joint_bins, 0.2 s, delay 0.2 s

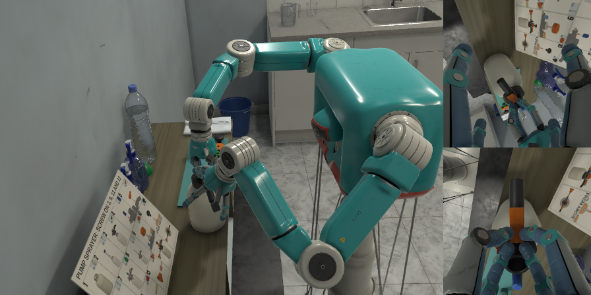R joints 98 18 -87 68 102 -79 99, 491 12 239, 1 0 -100, 85 -52 1, 15, tips 0 -15 124, 14 0 123, 0 13 124, -14 0 123. L joints 40 34 -13 118 -120 100 86, 478 176 289, 39 -44 -81, 82 57 8, 126, tips 0 72 123, 72 0 124, 0 -73 124, -73 0 123. Torso joints 571. Base. Camera 431 1061 981, 0 -85 -53, -100 5 -8

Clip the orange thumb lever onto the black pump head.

128 128 128 128 128 128 128 0 128 131 127 125 128 127 128 125 127 131 128 127 128 128 128 128 128 128 128 255 128 128 128 128 128 128 128 128 128 128 128 128 128 128 128 128
